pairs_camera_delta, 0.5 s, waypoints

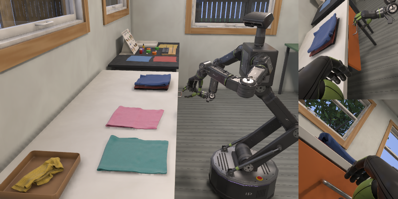R 302 -51 2252, -92 29 26, -37 -88 -31, 40, tips 15 19 124, 21 74 125, 4 74 125, -13 75 121, -28 77 109. L 310 -51 1766, -7 93 35, 29 36 -89, 50, tips 15 -14 124, 21 -79 125, 4 -80 125, -12 -79 122, -27 -82 109. Base. Camera 1534, 0 -93 -38

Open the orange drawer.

R: position x=-30 y=+11 z=+8 rotation rx=+0.0 ry=+0.0 rz=+0.0 grip=-1 thumb thumb_x=+1 thumb_y=+0 thumb_z=+0 index index_x=+0 index_y=+0 index_z=+0 middle middle_x=+0 middle_y=+0 middle_z=+0 ring ring_x=+0 ring_y=+0 ring_z=+0 little little_x=+0 little_y=+0 little_z=+0 | L: position x=+0 y=+0 z=+0 grip=-1 thumb thumb_x=+0 thumb_y=+0 thumb_z=+0 index index_x=+0 index_y=+0 index_z=+0 middle middle_x=+0 middle_y=+0 middle_z=+0 ring ring_x=+0 ring_y=+0 ring_z=+0 little little_x=+0 little_y=+0 little_z=+0 | base forward=+0 left=+0 turn_left=+0.0
